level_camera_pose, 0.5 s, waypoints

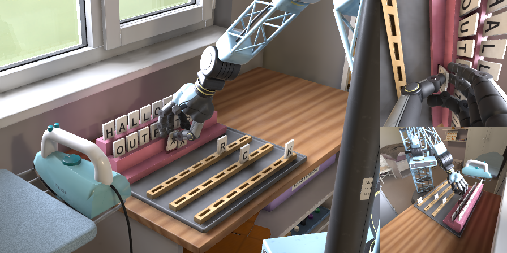R -28 730 1443, -42 87 27, -65 -49 58, 1, tips 0 -7 174, 30 17 178, 0 17 180, -30 -21 141. Camera 823, 1 44 90, 100 -2 0
R493682611458587527435451558001t500500500i500500500m500500500r500500500

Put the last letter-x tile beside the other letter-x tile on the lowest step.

R493684611457586528437449558000t500509495m500489497
